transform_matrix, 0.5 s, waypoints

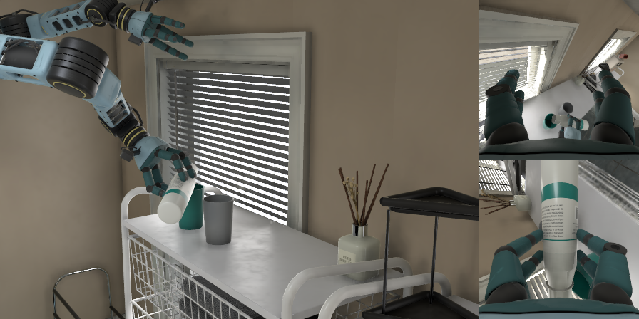R 409 -465 979, 26 -72 -64, -26 59 -77, 43, tips 19 -29 130, 19 31 131, -19 32 131, -19 -30 131. L 522 -341 1300, 52 -77 -36, -71 -63 32, 112, tips 19 66 131, 19 -66 131, -19 -66 131, -19 66 131. Camera -354 -1459 1287, 68 71 -20, 72 -69 0
right matrix: -0.932 -0.257 0.255 0.409 -0.361 0.590 -0.722 -0.465 0.035 -0.765 -0.643 0.979; gripper: 0.043; thumb: 0.019 -0.029 0.130; index: 0.019 0.031 0.131; middle: -0.019 0.032 0.131; ring: -0.019 -0.030 0.131
left matrix: 0.476 -0.709 0.520 0.522 -0.091 -0.628 -0.773 -0.341 0.875 0.321 -0.363 1.300; gripper: 0.112; thumb: 0.019 0.066 0.131; index: 0.019 -0.066 0.131; middle: -0.019 -0.066 0.131; ring: -0.019 0.066 0.131

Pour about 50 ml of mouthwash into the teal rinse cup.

right matrix: -0.923 -0.332 0.196 0.411 -0.354 0.526 -0.773 -0.464 0.154 -0.783 -0.603 0.981; gripper: 0.029; thumb: 0.019 -0.012 0.126; index: 0.019 0.005 0.124; middle: -0.019 0.005 0.124; ring: -0.019 -0.004 0.124
left matrix: 0.476 -0.709 0.520 0.522 -0.091 -0.627 -0.773 -0.340 0.875 0.321 -0.363 1.299
